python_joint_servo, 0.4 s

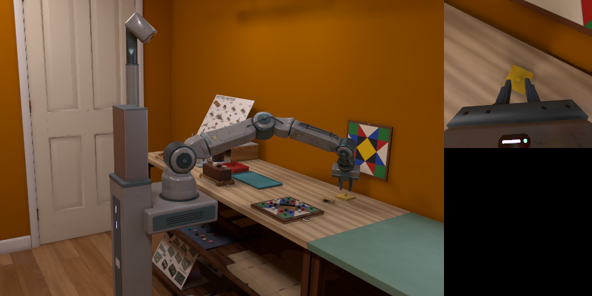R joints 9 68 -52 56 79 75 86, 737 -276 54, 39 27 -88, 56 -83 0, 28. Torso joints 472. Base. Camera -696 -1499 604, 53 82 -21, 85 -53 2
arm.servo_j([0.156, 1.194, -0.906, 0.977, 1.381, 1.302, 1.502])
arm.gripper.move(0.028)
torso.move(0.472)
base.move(0.000, 0.000, 0.000)

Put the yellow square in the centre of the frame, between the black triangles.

arm.servo_j([0.160, 1.227, -0.889, 0.948, 1.389, 1.276, 1.513])
